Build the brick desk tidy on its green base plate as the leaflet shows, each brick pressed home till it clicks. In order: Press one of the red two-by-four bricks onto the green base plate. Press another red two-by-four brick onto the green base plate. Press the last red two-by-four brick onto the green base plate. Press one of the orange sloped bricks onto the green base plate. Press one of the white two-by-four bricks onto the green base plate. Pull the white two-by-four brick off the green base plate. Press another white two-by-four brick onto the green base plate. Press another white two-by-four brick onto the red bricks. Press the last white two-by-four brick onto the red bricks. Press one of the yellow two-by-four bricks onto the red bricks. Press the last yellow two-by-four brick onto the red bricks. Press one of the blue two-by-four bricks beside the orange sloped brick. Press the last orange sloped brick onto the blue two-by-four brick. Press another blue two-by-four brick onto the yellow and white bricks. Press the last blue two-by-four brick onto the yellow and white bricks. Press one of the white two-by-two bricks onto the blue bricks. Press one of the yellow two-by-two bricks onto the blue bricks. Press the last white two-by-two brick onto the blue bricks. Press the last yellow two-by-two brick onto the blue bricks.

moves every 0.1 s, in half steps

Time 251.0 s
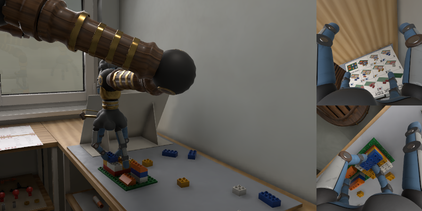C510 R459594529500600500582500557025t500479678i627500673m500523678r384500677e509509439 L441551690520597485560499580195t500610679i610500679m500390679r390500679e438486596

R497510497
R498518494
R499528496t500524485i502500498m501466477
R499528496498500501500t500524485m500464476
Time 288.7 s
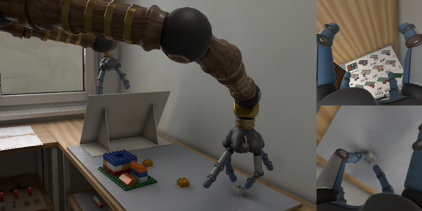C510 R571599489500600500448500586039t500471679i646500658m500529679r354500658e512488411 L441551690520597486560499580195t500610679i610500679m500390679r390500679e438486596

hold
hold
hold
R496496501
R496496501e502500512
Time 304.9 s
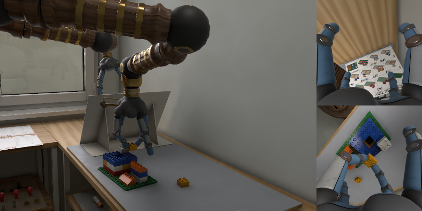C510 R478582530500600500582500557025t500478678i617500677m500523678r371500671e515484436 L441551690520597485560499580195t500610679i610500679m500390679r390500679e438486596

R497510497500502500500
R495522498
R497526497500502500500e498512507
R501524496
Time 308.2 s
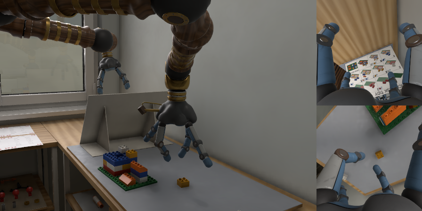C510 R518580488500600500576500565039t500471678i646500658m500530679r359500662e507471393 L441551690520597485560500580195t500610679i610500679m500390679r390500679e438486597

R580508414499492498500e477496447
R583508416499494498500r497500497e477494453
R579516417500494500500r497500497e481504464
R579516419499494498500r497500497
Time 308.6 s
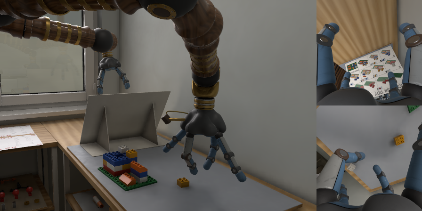C510 R537582470499600501572500569039t500471678i646500658m500530679r362500664e501470381 L441551690520597486560499580195t500610679i610500679m500390679r390500679e438486596

R578528419499494498500
R576534420499494498500e491522486
R573544425499494498500
R565550432499494498500
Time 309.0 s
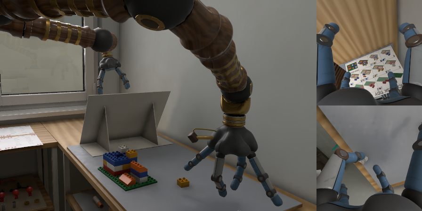C510 R554591452499600501569500573039t500471678i646500658m500530679r363500665e498475376 L441551690520597486560499580195t500610679i610500679m500390679r390500679e438486596

R545552452499496498500r494500495
R525544474
R507524491
R497506499r495500496
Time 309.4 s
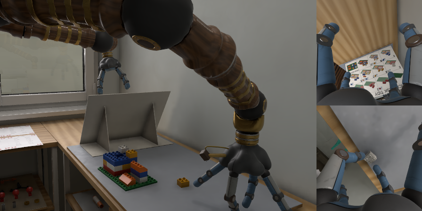C510 R559599447499600501568500574039t500471678i646500658m500530679r360500663e497482375 L441551690520597486560499580195t500610679i610500679m500390679r390500679e438486596

Rr495500496e508496512
Rr495500496
Rr496500496
hold
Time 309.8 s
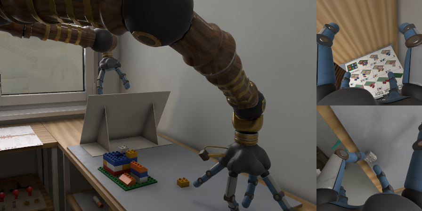C510 R559599447500600500568500574039t500471678i646500658m500530679r357500660e498481376 L441551690520597486560499580195t500610679i610500679m500390679r390500679e438486596

R498498501500498500500r497500497
R499506503r495500496
R499522504499498498500
R499528503r498500498
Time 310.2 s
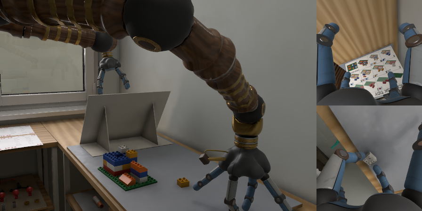C510 R559603447500600500567500575039t500471678i646500658m500530679r354500657e498483377 L441551690520597486560499580195t500610679i610500679m500390679r390500679e438486596

R498520501
R498510501t500504501m500495500
hold
R496496499t500505500m500494500
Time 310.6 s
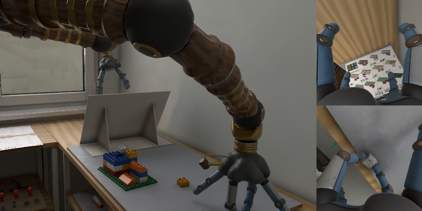C510 R560605447500600500567500575032t500474679i646500658m500526679r354500657e498485378 L441551690520597486560499580195t500610679i610500679m500390679r390500679e438486596

R496494499t500506500m500494500
R494484502t500507497i499500501m500490495r502500502
R488464508t500516491i496500503m500476486r506500505
R466448525500502500500t500521486i492500507m500468479r507500506e504470499
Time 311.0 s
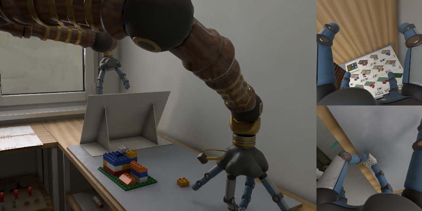C510 R558600448500600500567500574026t500477678i643500661m500523678r358500661e498483376 L441551690520597486560499580195t500610679i610500679m500390679r390500679e438486596

R440440547500504500500t500519489i492500506m500473483r508500506e508458504
R418442563500506500500t500519489i492500506m500471482r508500506e510462509
R406448571501506502500t500520488i492500506m500469480r508500506e512472515
R401458575501506502500t500521488i492500505r508500505e514484521
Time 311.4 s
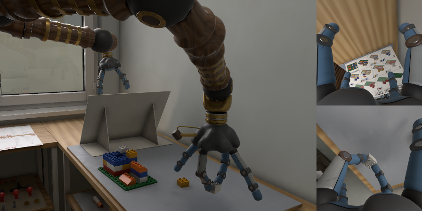C510 R540588462501600500570499571025t500478678i633500668m500523678r367500668e498474376 L441551690520597486560500580195t500610679i610500679m500390679r390500679e438486597

R400468578501508502500i492500505r508500505e520490531
R398474578501508502500i493500504r508500505 Le497502503
R396480577499506503500i492500504r508500505e525510546
R396484579501506502500i493500504r508500504e526518550
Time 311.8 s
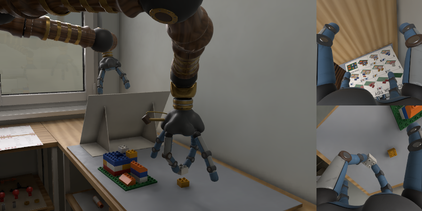C510 R517583480501600500574500567025t500478678i623500674m500523678r377500674e503471383 L441551690520597486560499580195t500610679i610500679m500390679r390500679e438486596

R394492578501508502500i493500503e529522558
R396490579501508502500i494500502r504500502e530522568
R396492579500506500500i496500502r504500502e531528580
R394496578500506500500e529536587
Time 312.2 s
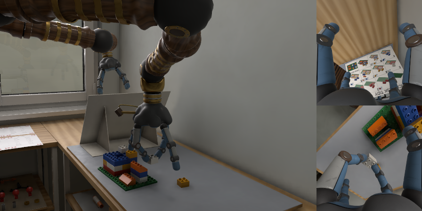C510 R495582497501600500578500563025t500478678i617500677m500523678r383500677e509476398 L441551690520597486560499580195t500610679i610500679m500390679r390500679e438486596

R396494577501508502500e525536595
R398496577501508502500e522536603
R398498577501506502500e517536608
R409502566501504502500
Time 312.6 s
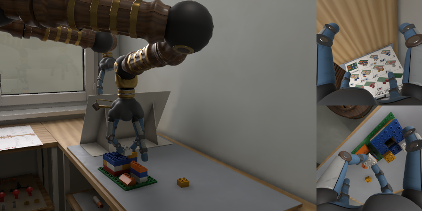C510 R472581514500600499581500558025t500478678i616500677m500523678r384500677e514484420 L441551690520597486560499580195t500610679i610500679m500390679r390500679e438487596

R428506549503504501500
R455506529
R481502511
R498498501500500500500
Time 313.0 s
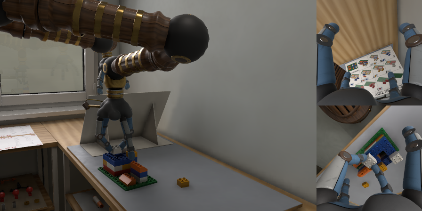C510 R464582520500600500582500557025t500478678i616500677m500523678r384500677e514489432 L441551690520597485560500580195t500610679i610500679m500390679r390500679e438487596

hold
hold
R496512499500502500500
R494524502
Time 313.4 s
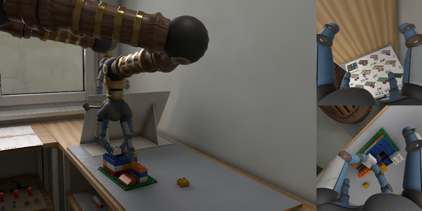C510 R464584520500600500583500556025t500478678i616500677m500523678r384500677e514490432 L441551690520597485560500580195t500610679i610500679m500390679r390500679e438487596

R498526501e498514505
R501524496e498508501
R502516495
R506506498
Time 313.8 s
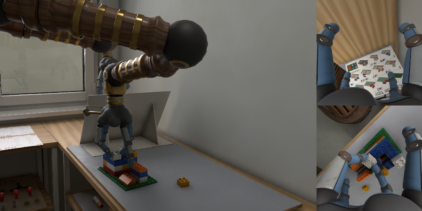C510 R465588520500600500583500556025t500478678i616500677m500522678r384500677e514492432 L441551690520597485560500580195t500610679i610500679m500390679r390500679e438486596

R504500501
R499500503
R497504499
R496508495
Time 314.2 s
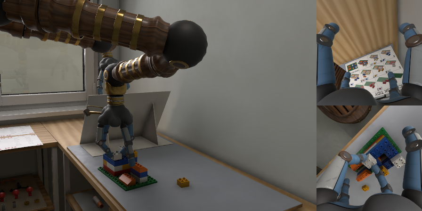C510 R465589521500600500583500556025t500478678i616500677m499522678r384500677e514492433 L441551690520597485560500580195t500610679i610500679m500390679r390500679e438486596

R498518494
R499528496t500522487i499500500m501468480
R499528496t500523486m501467479
Rt500525485m501464477
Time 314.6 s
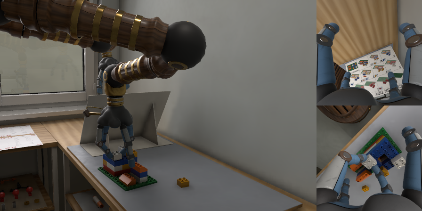C510 R465589521500600500583500556024t500479677i615500677m499522677r384500677e513493432 L441551690520597485560499580195t500610679i610500679m500390679r390500679e438486596

Rt500525484m501463476
hold
R501522496
R501512496
R501502496
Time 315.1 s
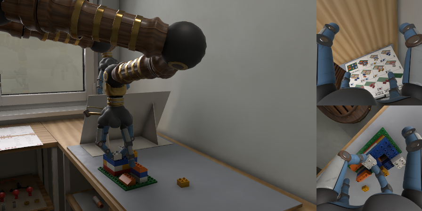C510 R465589521500600500583500556024t500478677i615500677m499522677r384500677e513493432 L441551690520597485560500580195t500610679i610500679m500390679r390500679e438487597

R501502496
R502502495500498500500
R504502494
R502504495500498500500
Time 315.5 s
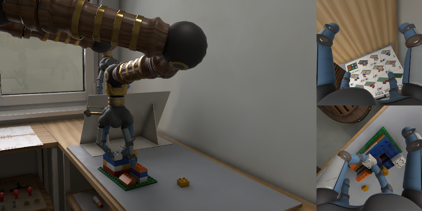C510 R466589520500600500582500557024t500478677i615500677m500522677r384500677e513493432 L441551690520597485560500580195t500610679i610500679m500390679r390500679e438486596

R501506496
R499512496e499502504
R497520497e498508507
R497524497e498512505
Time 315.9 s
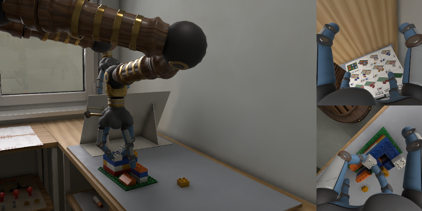C510 R465590520500600500582500557024t500478677i615500677m500522677r384500677e513493432 L441551690520597485560499580195t500610679i610500679m500390679r390500679e438486596

R499522496
R499522496
hold
hold
R499514496t500520489m500471483
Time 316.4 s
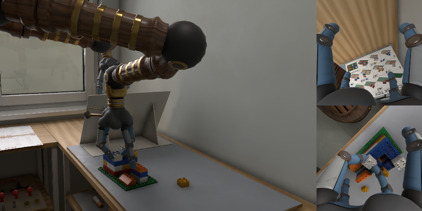C510 R465590520500600500582500557024t500478677i615500677m500522677r384500677e513493432 L441551690520597485560499580195t500610679i610500679m500390679r390500679e438487597

R499506496t500507497m500489496
R499502496t500499500m500500501
R499496496m500501500
R499478496t500499499m500501499
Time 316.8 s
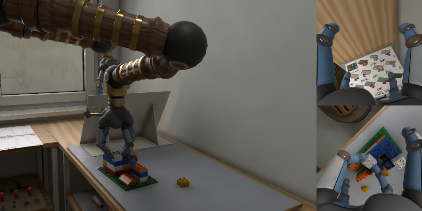C510 R466590520500600500582500557029t500476678i615500677m500524678r384500677e513493432 L441551690520597485560500580195t500610679i610500679m500390679r390500679e438487596

R504458494t500499499m500501499
R532448489500504500500t500496500i506500497m500504500r494500497e506460475
R565452479500506500500i516500491m500504501r483500491e504454452
R596474470500508500500t500497501i520500488m500504501r483500490e499464432
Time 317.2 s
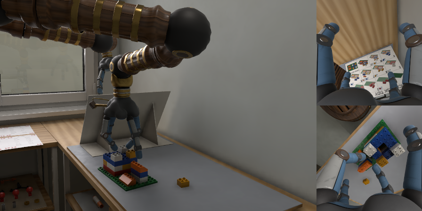C510 R473580518500600500583500555035t500473678i621500674m500527678r377500674e514485426 L441551690520597485560500580195t500610679i610500679m500390679r390500679e438486596

R613496464500510500500t500498501i520500488m500502501r484500489e494476430
R619506464500510500500i515500489m500502501r487500490
R617510465500510500500i509500493r488500491
R613520464499512498500i504500496r492500494
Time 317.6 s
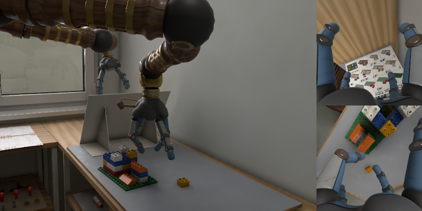C510 R499581510499600500587501549039t500471679i641500662m500529679r358500661e512482411 L441551690520597485560500580195t500610679i610500679m500390679r390500679e438486596

R609532466499510498500r496500497e493506473
R599550469501508497500r499500499
R584564474501508497500
R557566482499506498500i505500496
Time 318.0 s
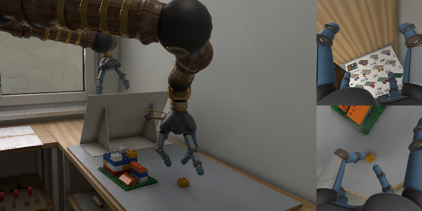C510 R521591504499600500590501543039t500471679i641500662m500529679r356500659e510486405 L441551690520597486560499580195t500610679i610500679m500390679r390500679e438486596

R531556491r498500498e498532513
R508532497i505500496r497500497e500518513
R498508501i502500498e500508506
Re502500506
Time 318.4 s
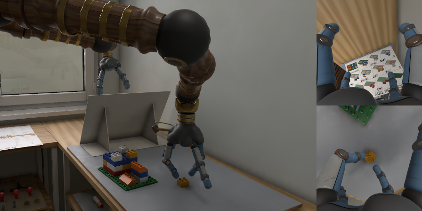C510 R526599503500600500591500542039t500471679i645500658m500529679r357500660e510490406 L441551690520597486560499580195t500610679i610500679m500390679r390500679e438486596

Ri501500499
hold
Ri503500497r496500496
hold
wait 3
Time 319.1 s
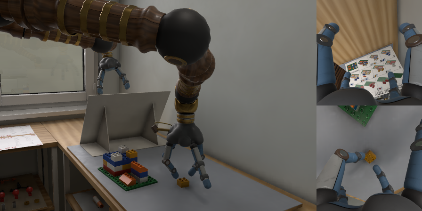C510 R525599503500600500591500542039t500471679i644500660m500529679r357500660e510490407 L441551690520597485560499580195t500610679i610500679m500390679r390500679e438487596

R496516499500502500500
R494532500
R496528501
R498516501t500502500i502500498m500498500r498500498
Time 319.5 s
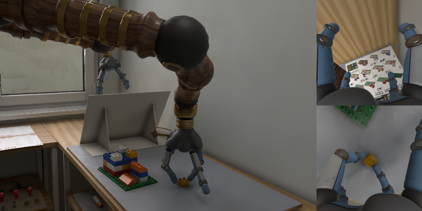C510 R525604503500600500591500541039t500471679i644500660m500529679r357500660e510493407 L441551690520597486560500580195t500610679i610500679m500390679r390500679e438487596

Rt500504500m500495500
Rt500504500
R497494499t500504500m500495500
R497492499t500504500m500495500
